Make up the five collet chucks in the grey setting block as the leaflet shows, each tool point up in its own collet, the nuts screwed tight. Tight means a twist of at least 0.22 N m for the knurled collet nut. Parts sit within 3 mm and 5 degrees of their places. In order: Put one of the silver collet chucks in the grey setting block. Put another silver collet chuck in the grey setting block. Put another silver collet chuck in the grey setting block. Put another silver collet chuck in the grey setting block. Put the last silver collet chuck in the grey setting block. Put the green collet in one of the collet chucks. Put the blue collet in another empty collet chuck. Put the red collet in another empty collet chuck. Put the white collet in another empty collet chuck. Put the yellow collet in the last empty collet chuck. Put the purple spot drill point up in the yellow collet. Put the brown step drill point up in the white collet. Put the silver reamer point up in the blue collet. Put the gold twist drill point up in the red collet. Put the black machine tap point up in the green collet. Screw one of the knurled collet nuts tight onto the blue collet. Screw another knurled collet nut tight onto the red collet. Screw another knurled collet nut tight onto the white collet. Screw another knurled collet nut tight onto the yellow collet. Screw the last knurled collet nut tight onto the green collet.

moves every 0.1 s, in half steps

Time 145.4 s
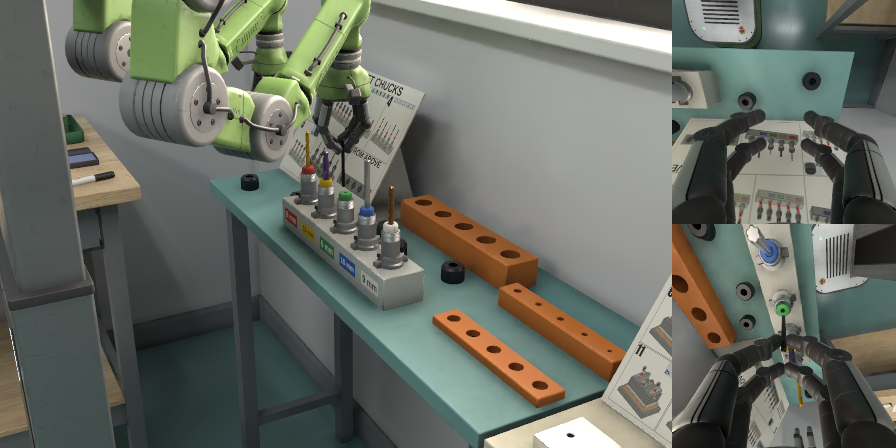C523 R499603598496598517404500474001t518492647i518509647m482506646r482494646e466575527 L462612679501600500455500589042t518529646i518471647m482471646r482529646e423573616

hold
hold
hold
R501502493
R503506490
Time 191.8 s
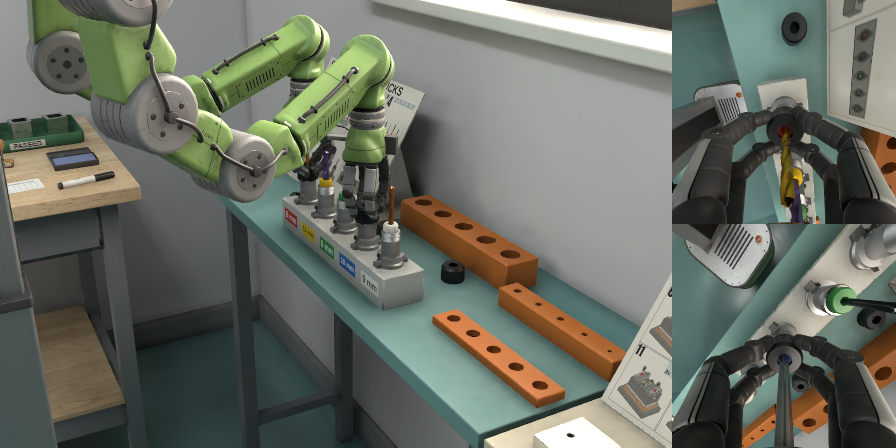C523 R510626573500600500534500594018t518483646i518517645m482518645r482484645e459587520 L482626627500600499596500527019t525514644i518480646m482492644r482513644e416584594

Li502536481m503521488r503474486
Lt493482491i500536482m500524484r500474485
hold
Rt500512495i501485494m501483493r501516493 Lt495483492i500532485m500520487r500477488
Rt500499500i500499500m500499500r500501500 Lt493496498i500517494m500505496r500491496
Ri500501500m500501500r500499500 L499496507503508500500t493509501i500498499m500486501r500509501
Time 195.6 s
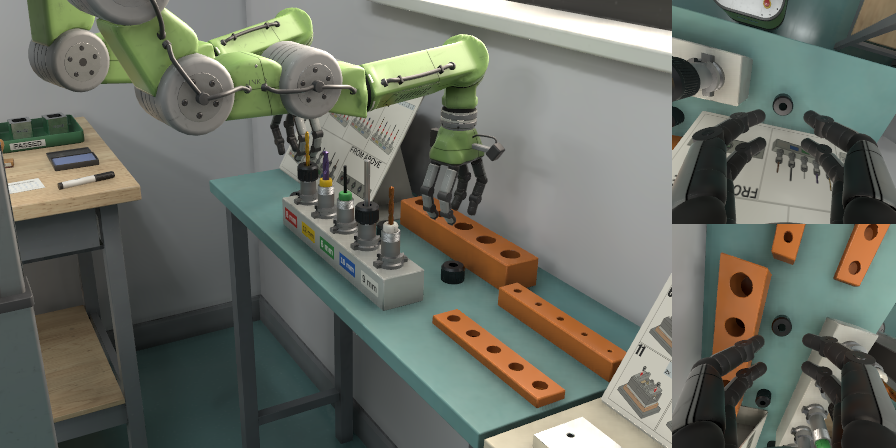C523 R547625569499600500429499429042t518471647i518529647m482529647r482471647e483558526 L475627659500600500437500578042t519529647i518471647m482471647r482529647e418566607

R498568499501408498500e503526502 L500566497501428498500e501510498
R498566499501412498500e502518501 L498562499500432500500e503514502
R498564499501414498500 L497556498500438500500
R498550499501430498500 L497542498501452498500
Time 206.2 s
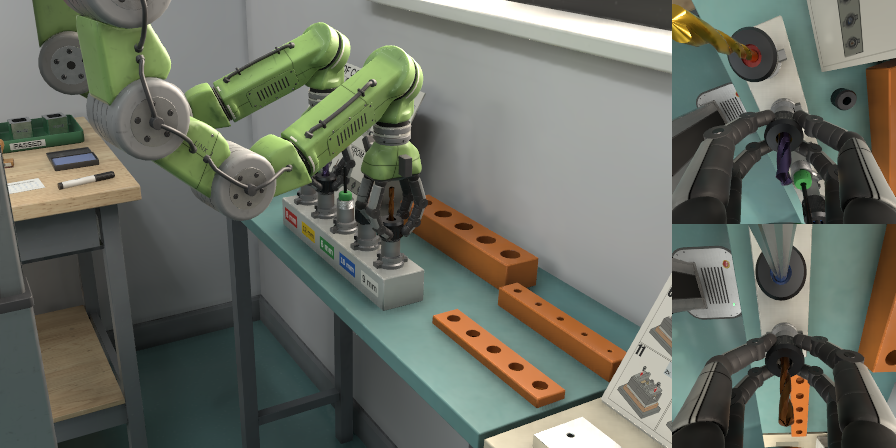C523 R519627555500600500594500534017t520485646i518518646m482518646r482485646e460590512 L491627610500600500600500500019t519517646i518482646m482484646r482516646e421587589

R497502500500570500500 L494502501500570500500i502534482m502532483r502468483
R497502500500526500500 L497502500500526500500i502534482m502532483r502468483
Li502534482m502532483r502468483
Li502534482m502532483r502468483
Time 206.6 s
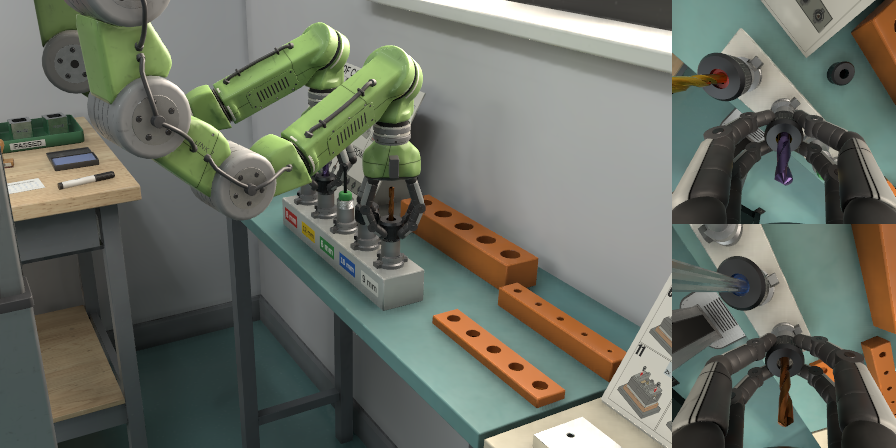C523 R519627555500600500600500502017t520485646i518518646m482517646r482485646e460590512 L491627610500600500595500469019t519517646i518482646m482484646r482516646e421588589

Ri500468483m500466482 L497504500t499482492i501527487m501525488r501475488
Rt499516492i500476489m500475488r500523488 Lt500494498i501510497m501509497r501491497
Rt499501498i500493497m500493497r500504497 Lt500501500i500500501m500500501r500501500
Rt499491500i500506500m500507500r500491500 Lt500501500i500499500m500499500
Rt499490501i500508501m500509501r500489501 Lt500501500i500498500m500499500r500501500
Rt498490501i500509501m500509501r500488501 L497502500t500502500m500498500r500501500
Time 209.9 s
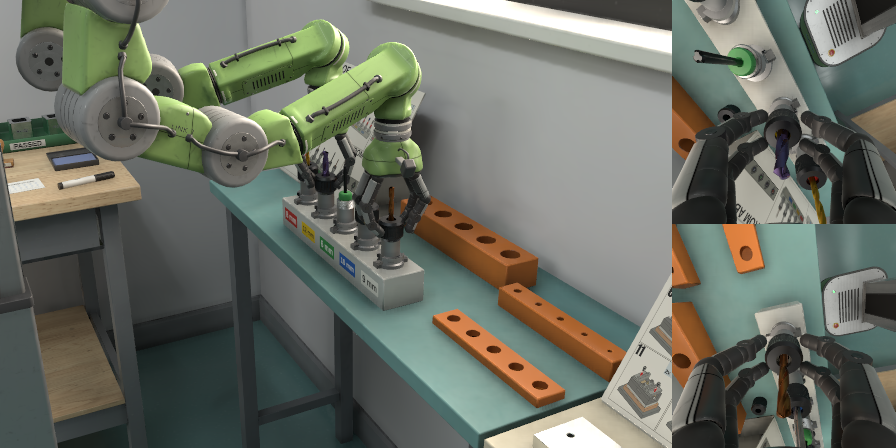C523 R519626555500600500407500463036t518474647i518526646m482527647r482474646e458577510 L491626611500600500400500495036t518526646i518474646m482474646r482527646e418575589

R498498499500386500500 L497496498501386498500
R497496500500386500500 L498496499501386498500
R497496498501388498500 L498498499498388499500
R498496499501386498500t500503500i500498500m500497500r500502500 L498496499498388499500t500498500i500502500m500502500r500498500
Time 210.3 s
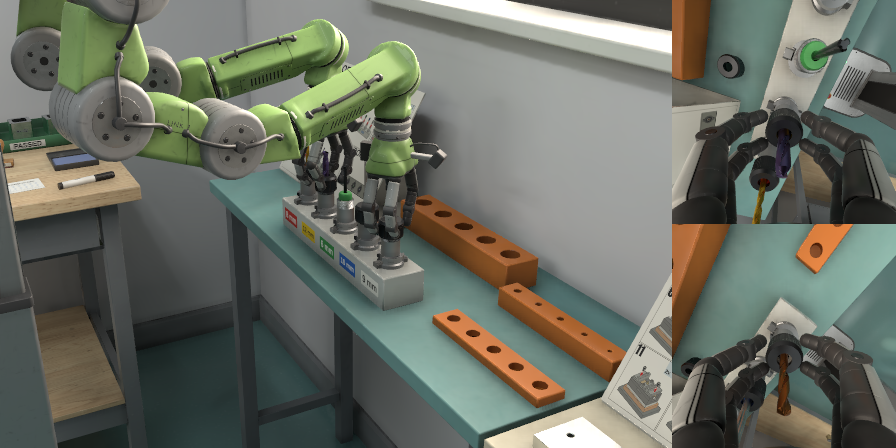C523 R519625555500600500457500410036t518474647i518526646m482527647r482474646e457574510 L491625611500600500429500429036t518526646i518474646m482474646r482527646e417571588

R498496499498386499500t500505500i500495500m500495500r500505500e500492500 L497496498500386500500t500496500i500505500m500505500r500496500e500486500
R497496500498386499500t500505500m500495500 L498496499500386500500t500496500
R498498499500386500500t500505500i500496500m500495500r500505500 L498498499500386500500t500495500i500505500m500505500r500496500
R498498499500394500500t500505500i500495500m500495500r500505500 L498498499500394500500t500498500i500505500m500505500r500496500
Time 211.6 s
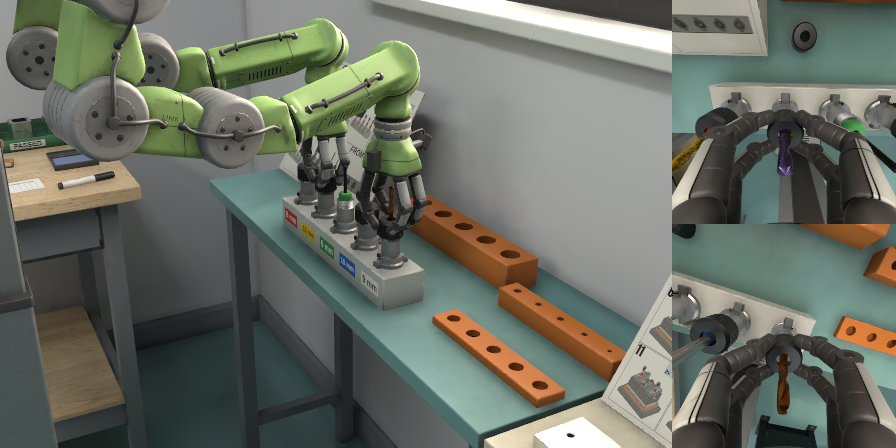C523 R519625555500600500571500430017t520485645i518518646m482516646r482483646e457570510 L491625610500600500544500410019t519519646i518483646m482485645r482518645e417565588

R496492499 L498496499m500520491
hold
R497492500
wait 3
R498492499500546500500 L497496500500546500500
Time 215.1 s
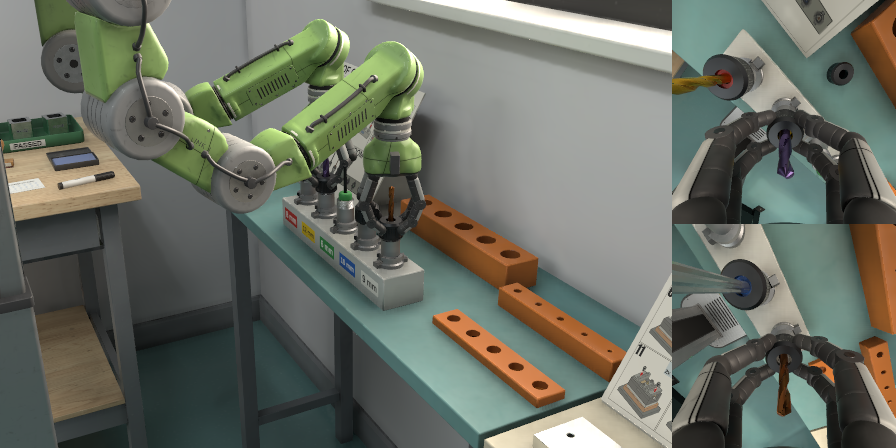C523 R519625555500600500600500503017t520485645i518518646m482516646r482483645e460587512 L491625610500600500595500469018t519518645i518483646m482485645r482517645e421587589

R496494499500500500500i502468483m502469484r502532483 Li502533482m502529485r502470485
Ri502467483m502469484r502532483 Lt498481491i502530484m502526487r502473487
Ri502467483m502469484r502532483 Lt498486494i502524489m502520491r502480491
Rt499516493i502475488m502476489r502525488 Lt499488495i502520491m502516493r502483493
Rt499505498i501491497m501491497r501509497 Lt500496499i501507498m501506498r501494498
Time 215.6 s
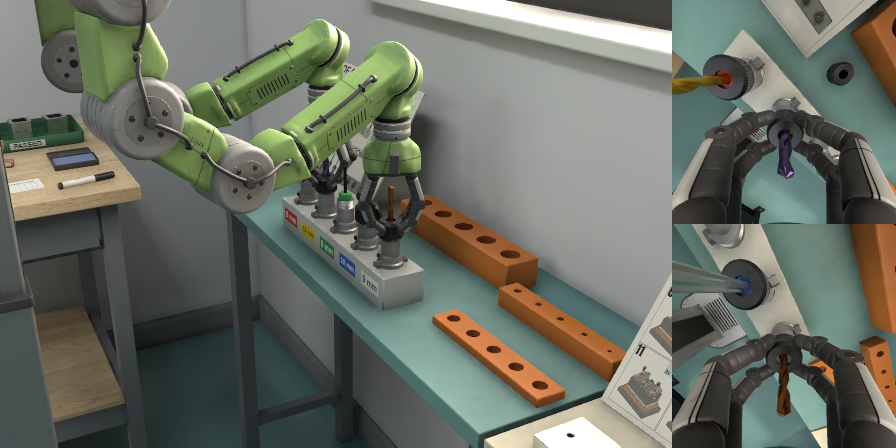C523 R519625555500600500600500503018t520484646i518518646m482517646r482482646e459587512 L491625610500600500595500469020t519519646i518483646m482485645r482518645e421587589

Rt500499500i500501500m500501500r500499500 Lt501500500i500499500m500499500r500499500
Rt500499500m500501500r500499500 Lt500501500i500499500r500501500
R497496500t500499500i500501500m500501500r500499500 Li500499500m500499500r500501500
Rt500498500i500501500m500501500r500498500 Lt499502500i500499500m500498500r500502500
Rt499494500i500504500m500505500r500495500 Lt499505500i500494500m500493500r500505500
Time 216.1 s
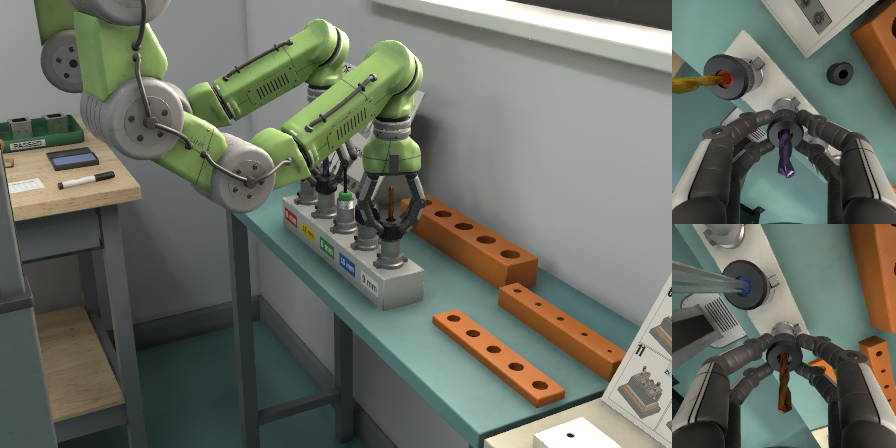C523 R519625555500600500600500503024t520482646i518522646m482519647r482480646e460587512 L491625610500600500595500469024t520521646i518481646m482483646r482520646e421587589

Rt499492500i500506500m500507500r500493500 Lt499506500i500492500m500491500r500506500
Rm500508499 Lt499506500i500493500m500491500r500507500
Ri500502500m500504500r500498500 Lt500502501i500497501m500496501r500504501
Rm500501500 Lr500501501
Lt500499500
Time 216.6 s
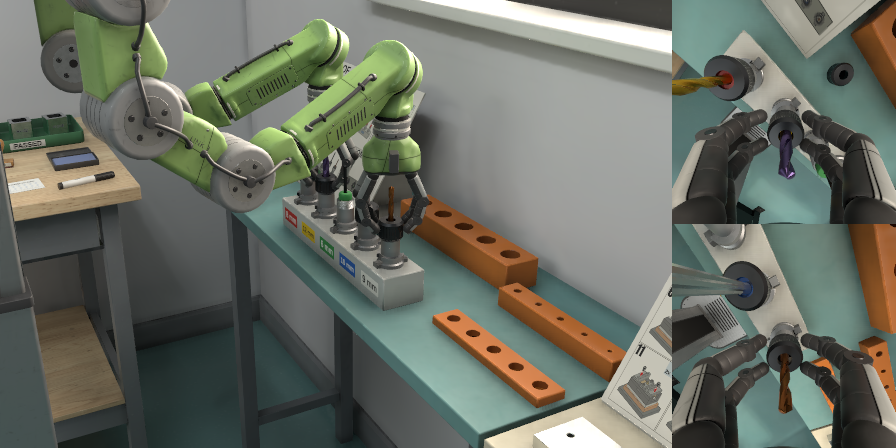C523 R519625555500600500600500503037t519474646i518527647m482527646r482474646e460587512 L491625610500600500595500469037t519526647i518473647m482474647r482527647e421587589

Li500501500
Lr500499500
R498498499500492500500 L497498500500492500500
R498498499500454500500 L497498500500454500500
R498498499500412500500 L498500499500412500500
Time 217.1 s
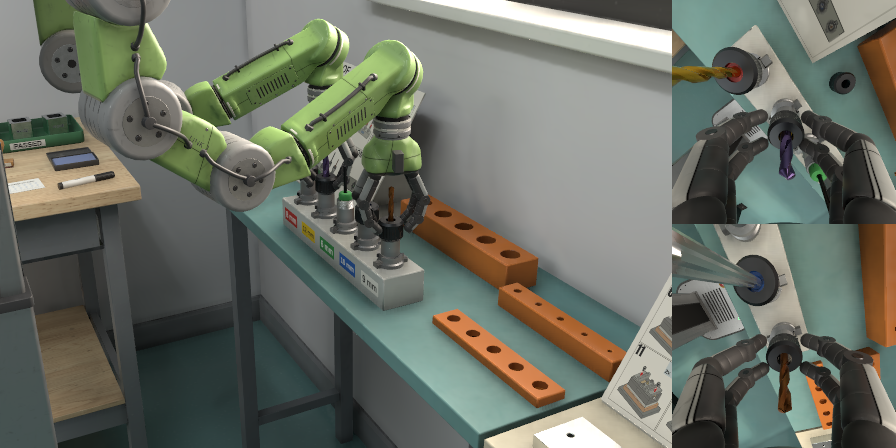C523 R519625555500600500597500525037t519474646i518527647m482526646r482474646e460587512 L491625611500600500600500492036t519526646i518474647m482474647r482526647e421586589

R498500499500392500500 L498500499500392500500e498494499
R497500498500388500500 L498498499500388500500
R498498499500388500500 L498496499500386500500
R497498500498388499500 L496498499500386500500
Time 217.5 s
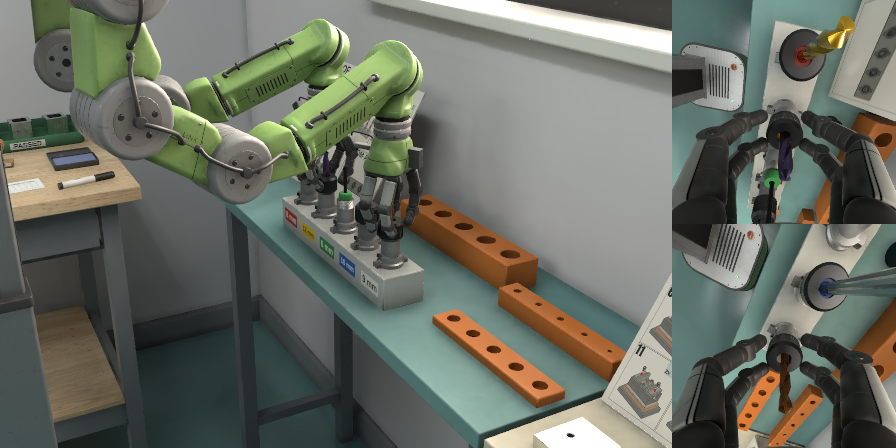C523 R519625555500600500556500583037t519474646i518527647m482526646r482474646e459584511 L491625611500600500580500560036t519526646i518474647m482474647r482526647e420584589

R497498500500386500500 L498498499500388500500
R497498498500388500500 L498500499500388500500
R498498499500388500500 L498498499500388500500
R498498499500388500500 L498498499500388500500
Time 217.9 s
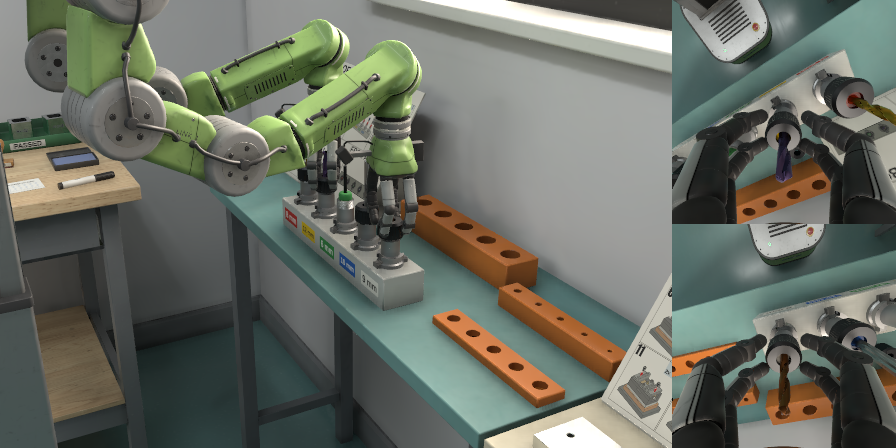C523 R519625555500600500465500594037t519474646i518527647m482526646r482474646e458581511 L491625610500600500499500600036t519526646i518474647m482474647r482526647e419580589

R498498499500388500500 L498498499501388498500
R498498499498388499500 L497498500501388498500e497492500
R497498500500388497500 L497498500498388499500
R497498500500388500500 L498498499498388499500
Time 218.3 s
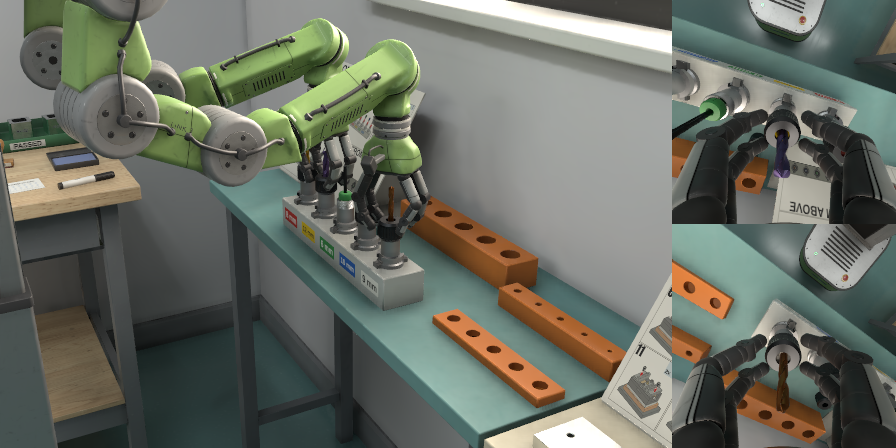C523 R519625555501600500412500547037t519474646i518527647m482526646r482474646e457577510 L491625611500600500432500574036t519526646i518474647m482474647r482526647e418577589

R498500499500388500500 L497500498500388500500
R498498499500386500500 L498498499500388500500
R497498498500388500500 L498498499498388499500
R498496499500388500500 L498498499498388499500
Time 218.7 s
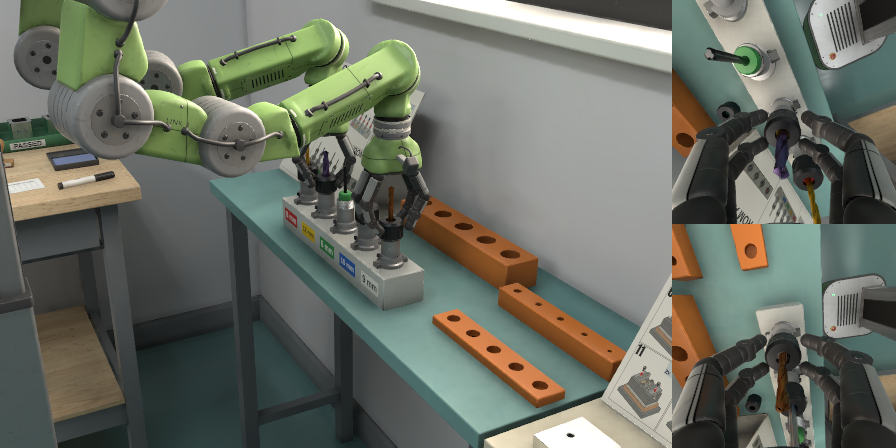C523 R519625555500600500410500457037t519474646i518527647m482526646r482474646e457574510 L491625610500600500401500489036t519526646i518474647m482474647r482526647e418573589

R498498499501388498500 L497498500500388500500
R498500499500388500500e498496499 L497498500500388500500e500488500
R498498499498388499500 L498498499501388498500
R498496499500388500500t499502500i500497500m500498500r500502500 L498498499500386500500t500498500i500503500m500503500r500497500
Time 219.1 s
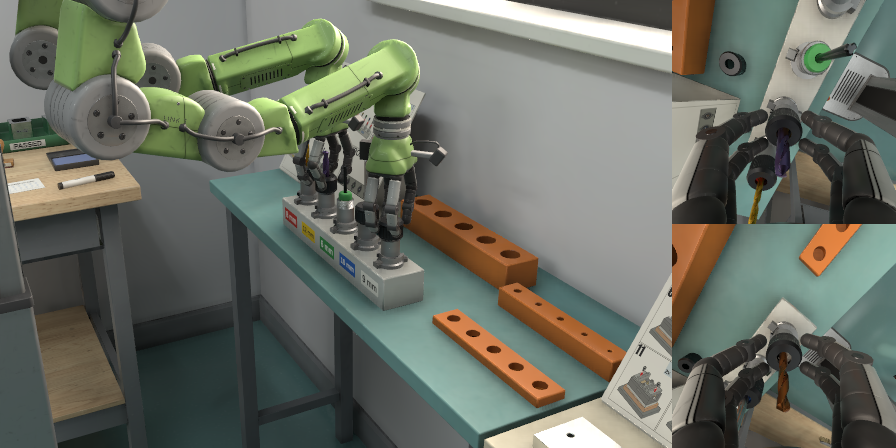C523 R519625555500600500461500408037t519474646i518527647m482526646r482474646e457572510 L491625611500600500433500426036t519526646i518474647m482474647r482526647e417570588

R497498500500388500500t499504500i500495500m500496500r500504500 L498498499498386499500t500496500i500506500m500505500r500495500
R498500499501386498500i500495500m500496500r500504500 L498498499500388500500m500505500r500495500
R497498498500386500500t500504500i500495500m500496500r500504500 L497498498500388500500t500496500i500506500m500505500r500495500
R498498499500396500500t500504500i500495500m500496500r500504500e502492501 L498498499501394498500t500501500i500506500m500505500r500495500e500490500
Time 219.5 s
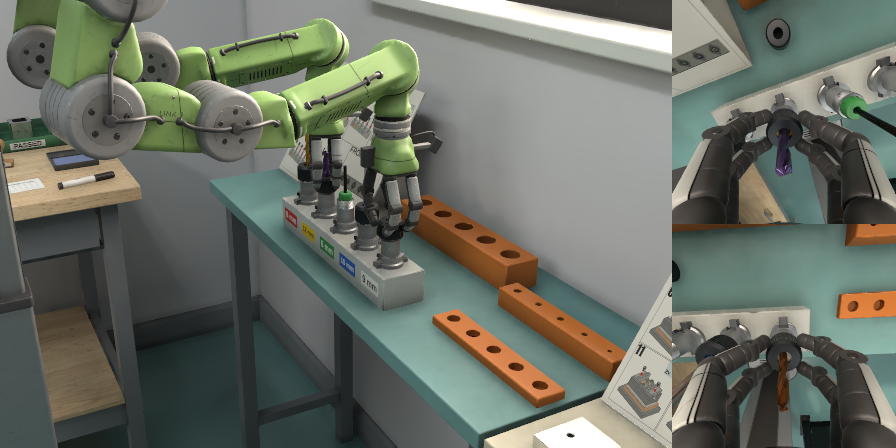C523 R519624555500600500551500414027t518478646i518521647m482522646r482478646e456568509 L491625610500600500520500402027t519522646i518479647m482480647r482521647e417565588

R497498500500434500500t500499500i500500499m500496500r500504500 L497498500501434498500t500501500i500501499m500505500r500495500
Ri500501500m500496500r500504500 L497498500500476500500m500505500r500500499
Rm500501500r500504500 Lm500502500
Rr500505500 L498498499t500491497i500515495m500513495r500486495
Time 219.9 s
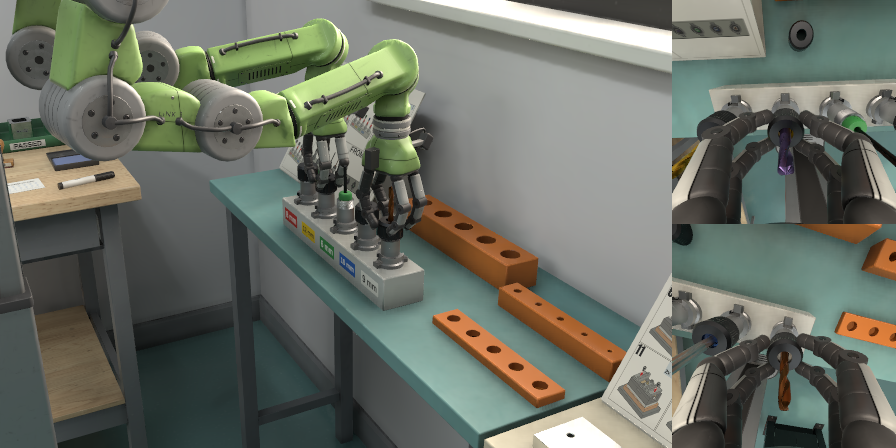C523 R519624555500600500567500426029t518477646i518522647m482521647r482482647e456568510 L491625611500600500539500408027t519524646i518480646m482483647r482520646e417565588

Rt500504499i500493498m500492498r500506498 Lt500482493i500528488m500525487r500472488
Rt500514496i500479492m500478492r500519492 Lt500475489i500536481m500534480r500464481
R500500497t500522491i500467485m500467484r500530484 Lt500483494i500527488m500524488r500473488
Rt500521491i500467483m500466482r500533482 Lt499485494i500525489m500521490r500476489
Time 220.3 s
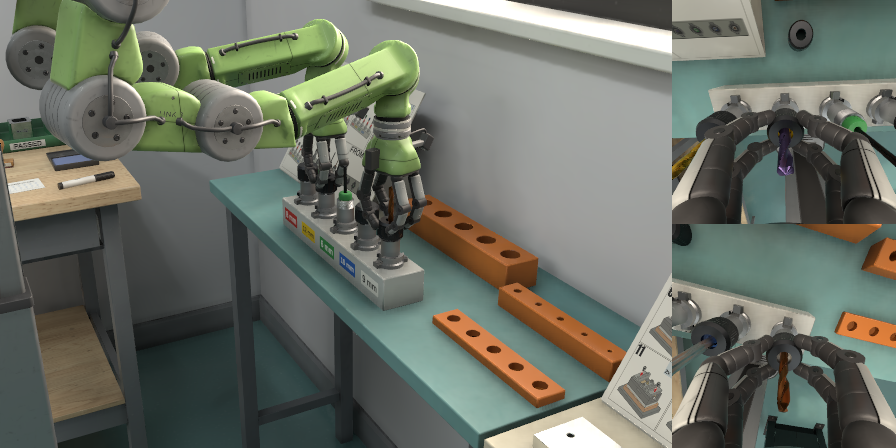C523 R519625555500600500567500426020t518482645i518518646m482517646r482484646e457568510 L491625610500600500539500408021t519521645i518483646m482486645r482517646e417565588

R498500499t500514494i500476489m500475488r500526487 L498496499
Rt500513495i500479491m500477490r500524489
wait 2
R498500499500546500500e502492501 L498496499500546500500
R498502499500592500500 L498496499500594500500
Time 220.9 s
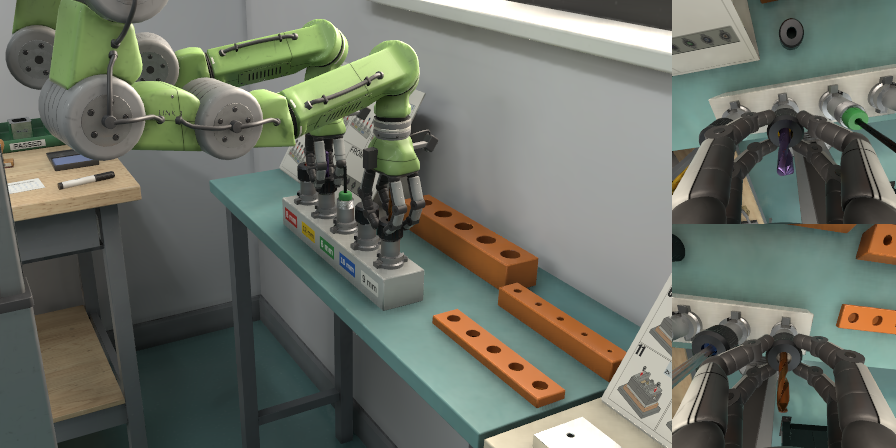C523 R519625555500600500549500413020t519482645i518518646m482517646r482483646e457567509 L491625610500600500517500402022t519521645i518483646m482486645r482517646e417565588

R498502499500610500500t500514494i500477490m500476489r500526488 L498498499500612500500t500484494i500527488m500523489r500474488
R498502499501612498500t500517493i500473488m500472487r500529486 L498498499500612500500t500481493i500530485m500526487r500471486
R498502499501614498500t500519492i500470485m500469484r500532483 L497498498500612500500t500479491i500534482m500529484r500468483
R498502499500614500500t499520491i500469484m500468483r500533482e502512501 L497498498500614500500t499478490i500535481m500530483r500467482e504522501
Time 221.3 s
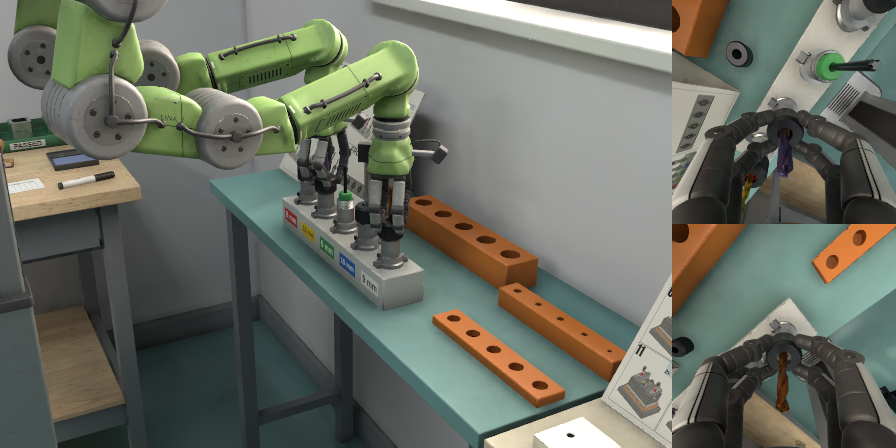C523 R519625555501600501468501405020t519482645i518518646m482517646r482484646e456571509 L491625611501600500439500421021t519520645i518483646m482486645r482517646e417568588

R500502497500612500500 L498498499502614501500
R500502497500612500500 L498498499502614501500
R500502497500614500500 L497498498502612501500
R500502497500614500500 L497498498502612501500
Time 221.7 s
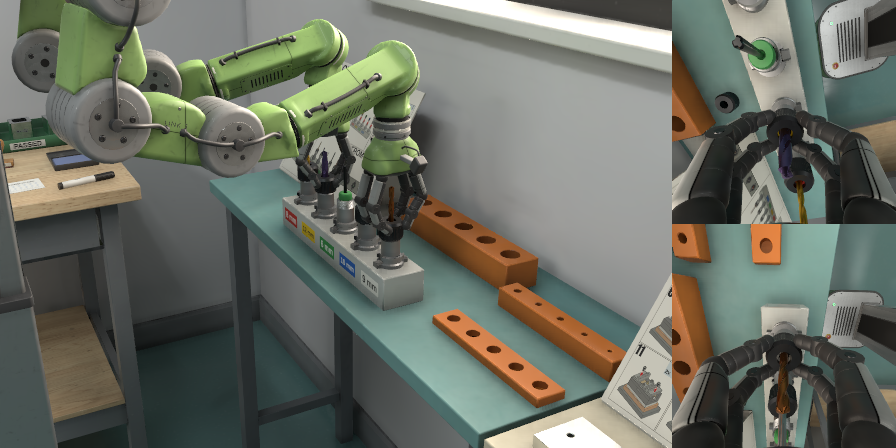C523 R519625555501600500413501450020t519482645i518518645m482517646r482484646e457574510 L491625610501600500402501482021t519520645i518483646m482486645r482516646e417573588

R497502498500612500500 L496500499502612501500
R497502498500614500500 L496500499500614503500
R497502498502614501500 L496500499500614503500
R497502498502614501500 L496500499502612501500
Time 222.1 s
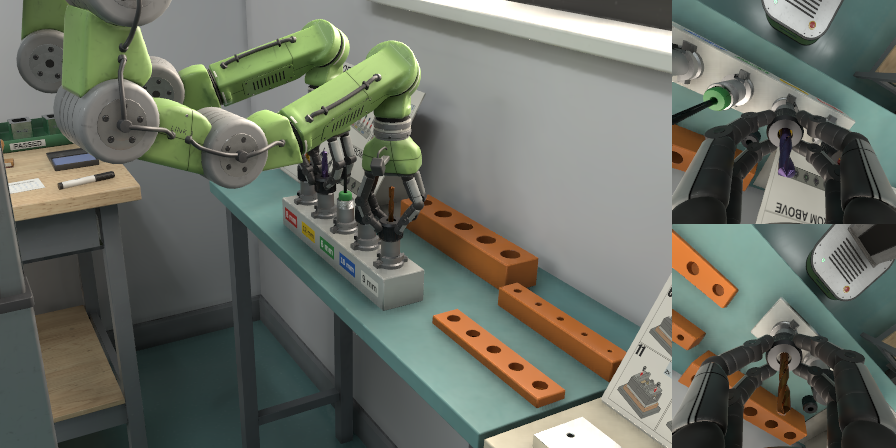C523 R519625555501600500409500541020t519482645i518518645m482517646r482484646e457578510 L492625610501600500428501569021t519520645i518483646m482486645r482516645e418576589

R497502498500612500500 L494500501502612501500
R497502498500612500500 L494500501502612501500
R497502498502612501500 L494500501502612501500
R497502498502614501500 L493500502502612501500
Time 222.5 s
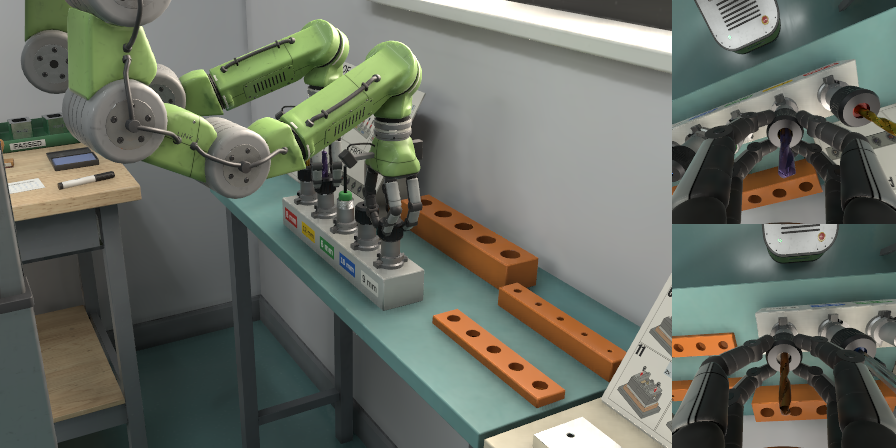C523 R519625555501600500468500595020t519482645i518518645m482517646r482484646e458581511 L492625610501600500502500600021t519520645i518483646m482486645r482516645e418579589

R496502499500612500500 L495500503502612501500
R496502499500612500500 L495500503502612501500m500530485
R496502499502614501500 L496500502503614500500
R496502499502614501500 L496500502503612500500
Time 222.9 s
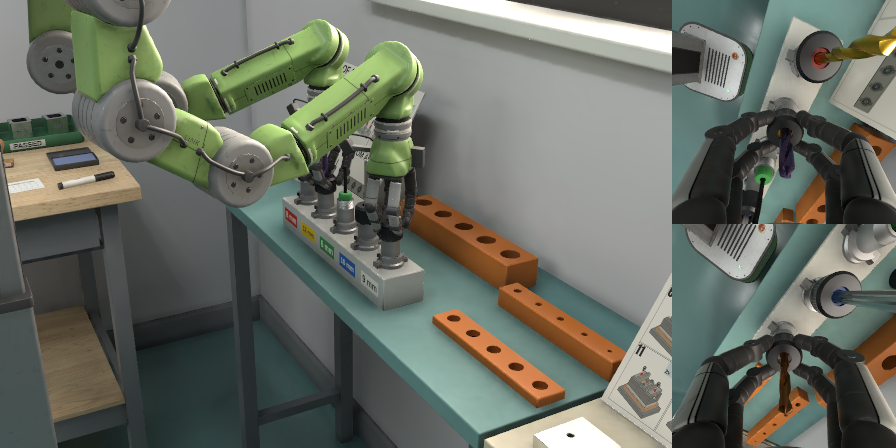C523 R519625555500600500549499587020t519482645i518518645m482517646r482484646e459585511 L491625610501600500576500565021t519520645i518483646m482486645r482516646e419582589

R496502499500614500500 L496500502503612500500
R496502499500612500500e502508501 L498500503502612501500
R496502499500612500500 L498498503502612501500
R497502500500604500500 L498498503501606498500
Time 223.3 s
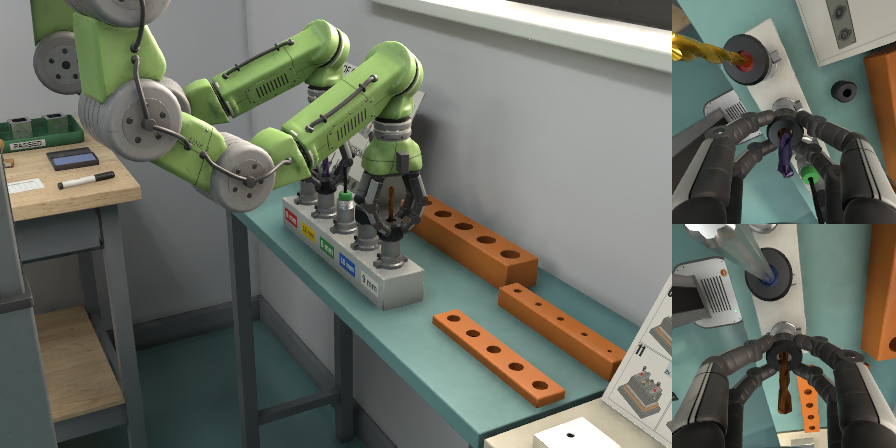C523 R519625555500600500595500532020t519482645i518518645m482517646r482484646e460587512 L491625610500600500600500499021t519520645i518483646m482486646r482516645e420584589

R497502500500568500500 L498498503501568498500
hold
R497502500
hold
Rt500515494i501476490m501475489r501526488 Lt500484494i500528487m500523489r500474488
Rt500505498i500491497m500491497r500509497 Lt500494498i500510497m500508497r500491497
Rt500499500i500501500m500501500r500499500 Lt500501500i500499500m500499500r500501500
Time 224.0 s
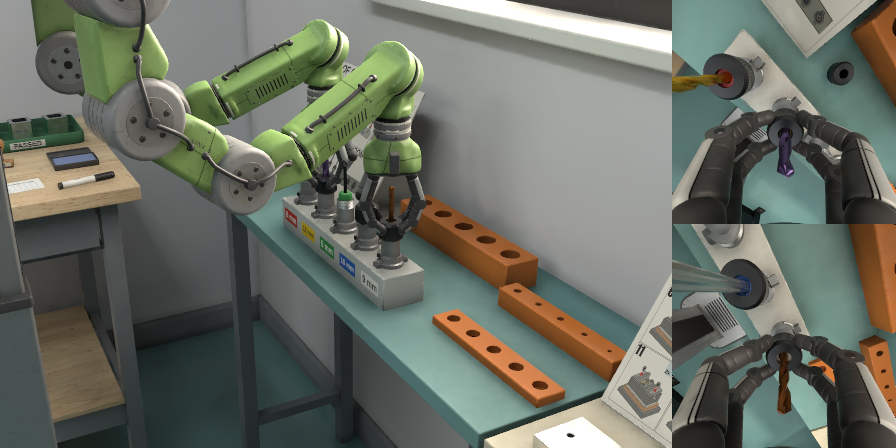C523 R519625555500600500600500503020t519482645i518518646m482517646r482483646e460588512 L491625610500600500595500469022t519521646i518483646m482485646r482517646e420586589

Rt500499500i500501500m500501500r500499500 Lt500501500i500499500m500499500
Rt500498500i500501500m500501500r500499500 Lt500501500i500498500m500499500r500501500
Rt500498500i500502500m500502500r500498500 Lt500502500i500498500m500499500r500501500
Rt500496500i500503500m500503500r500497500 Lt500503500i500497500m500497500r500503500
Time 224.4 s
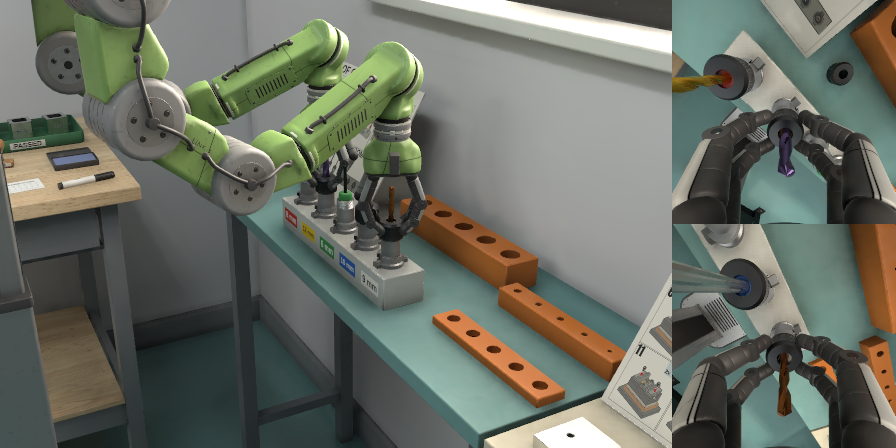C523 R519625555500600500600500503026t519479645i518521646m482520646r482481646e460588512 L491625610500600500595500469027t519523646i518480646m482482646r482520646e420586589

Ri500503500m500503500r500497500 Li500497499
Rt500499500 Lt500500499m500498499r500502499
Ri500502500m500503500r500496500 Lt500498499i500499500
Rt500499501i500502500m500503500r500496500
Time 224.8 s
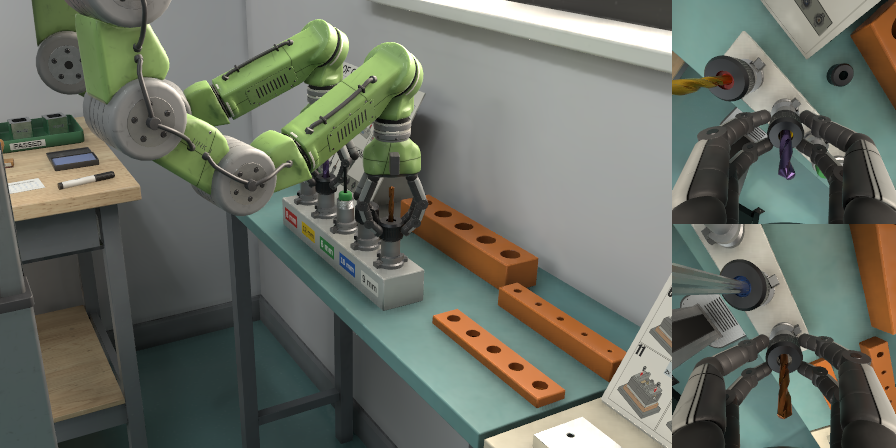C523 R519626555500600500600500503031t519477645i518524646m482523646r482478646e460588512 L491625611500600500595500470031t519524645i518477646m482480646r482523646e420586589

Rt500498501
Lm500501500
Rm500501500 Lr500499500
R498498499500492500500 L498500499500492500500
R498498499500454500500t500499500 L498500499500454500500
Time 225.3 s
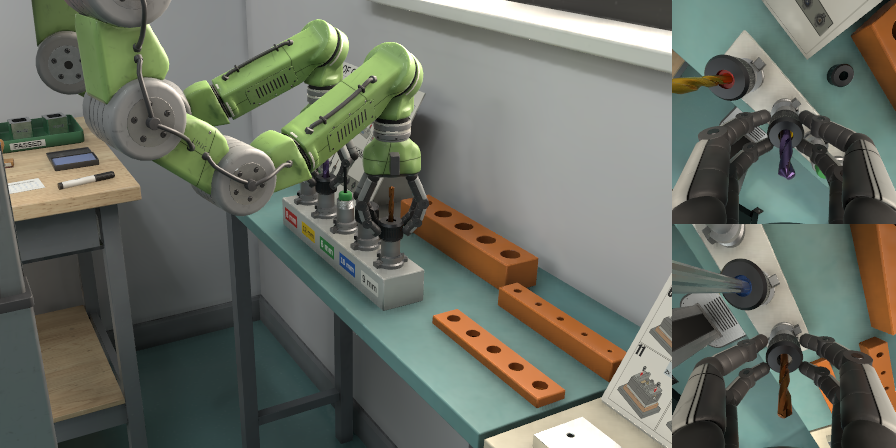C523 R519626555500600500600500505034t519475646i518525646m482525646r482474646e460588512 L491625610500600500596500472030t519523645i518477646m482480645r482522645e420586589

R498498499500414500500 L498498499500414500500
R497498500500394500500 L498498499498392499500
R497498500500388500500 L497498500498388499500
R498500499500386500500 L497498500500388500500
